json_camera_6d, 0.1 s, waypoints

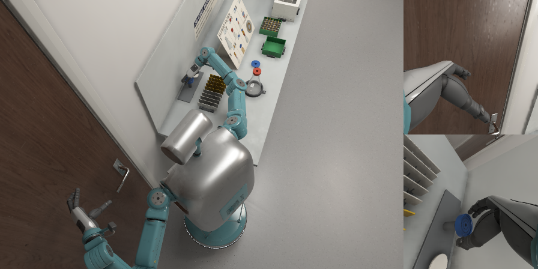R -77 -358 1715, -25 20 95, -71 63 -31, 67, tips 15 6 124, 24 88 125, 6 88 125. L -386 224 955, 5 -49 87, 92 37 15, 96, tips 15 12 123, 21 -106 124, 4 -106 125. Base. Camera 2262, -5 -45 -89
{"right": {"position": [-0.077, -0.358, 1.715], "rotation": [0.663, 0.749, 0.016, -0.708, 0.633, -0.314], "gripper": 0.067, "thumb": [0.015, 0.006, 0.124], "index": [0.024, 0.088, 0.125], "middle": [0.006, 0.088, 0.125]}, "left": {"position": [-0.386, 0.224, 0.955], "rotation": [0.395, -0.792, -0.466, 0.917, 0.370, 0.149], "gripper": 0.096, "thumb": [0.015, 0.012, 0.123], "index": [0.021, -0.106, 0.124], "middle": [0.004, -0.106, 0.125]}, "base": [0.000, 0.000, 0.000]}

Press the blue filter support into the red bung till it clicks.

{"right": {"position": [-0.077, -0.355, 1.720], "rotation": [0.658, 0.752, 0.020, -0.711, 0.630, -0.313], "gripper": 0.058, "thumb": [0.015, 0.010, 0.124], "index": [0.024, 0.082, 0.125], "middle": [0.006, 0.083, 0.125]}, "left": {"position": [-0.386, 0.224, 0.955], "rotation": [0.395, -0.792, -0.466, 0.917, 0.369, 0.150], "gripper": 0.096, "thumb": [0.015, 0.012, 0.123], "index": [0.021, -0.106, 0.124], "middle": [0.004, -0.106, 0.125]}, "base": [0.000, 0.000, 0.000]}
